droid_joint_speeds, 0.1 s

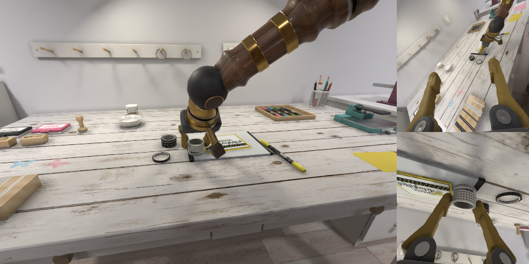R joints 102 14 50 89 54 48 -81, 608 -80 42, 62 1 -78, -2 100 -1, 46. L joints 144 102 47 136 -77 -31 152, 414 263 294, 68 -67 -29, -73 -63 -24, 100. Torso joints 330. Camera 179 -15 250, 91 -15 -38, -17 -99 0

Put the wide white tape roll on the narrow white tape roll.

[-0.01, 0.01, -0.01, 0.00, -0.02, -0.02, 0.01, 0.39, 0.00, 0.00, 0.00, 0.00, 0.00, 0.00, 0.00, 0.00, 0.000]
